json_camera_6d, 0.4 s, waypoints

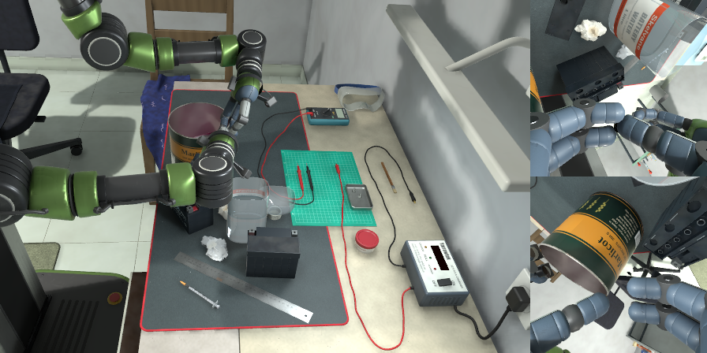R -137 -51 1039, -35 0 94, -49 85 -19, 14, tips 0 -16 129, 12 15 131, -12 15 131. L -84 -96 1077, -33 94 1, 37 14 -92, 0, tips 0 8 130, 12 -4 129, -12 -9 131. Base. Camera 862, 7 -74 -67
{"right": {"position": [-0.137, -0.051, 1.039], "rotation": [0.799, 0.523, 0.295, -0.489, 0.852, -0.185], "gripper": 0.014, "thumb": [0.000, -0.016, 0.129], "index": [0.012, 0.015, 0.131], "middle": [-0.012, 0.015, 0.131]}, "left": {"position": [-0.084, -0.096, 1.077], "rotation": [0.865, 0.302, 0.401, 0.375, 0.142, -0.916], "gripper": 0.000, "thumb": [0.000, 0.008, 0.130], "index": [0.012, -0.004, 0.129], "middle": [-0.012, -0.009, 0.131]}, "base": [0.000, 0.000, 0.000]}

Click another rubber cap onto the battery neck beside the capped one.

{"right": {"position": [-0.095, -0.102, 1.046], "rotation": [0.773, 0.482, 0.413, -0.574, 0.808, 0.131], "gripper": 0.014, "thumb": [0.000, -0.016, 0.129], "index": [0.012, 0.015, 0.131], "middle": [-0.012, 0.015, 0.131]}, "left": {"position": [-0.073, -0.121, 1.068], "rotation": [0.732, 0.415, 0.541, 0.613, -0.055, -0.788], "gripper": 0.000, "thumb": [0.000, 0.005, 0.128], "index": [0.012, -0.004, 0.130], "middle": [-0.012, -0.004, 0.128]}, "base": [0.000, 0.000, 0.000]}
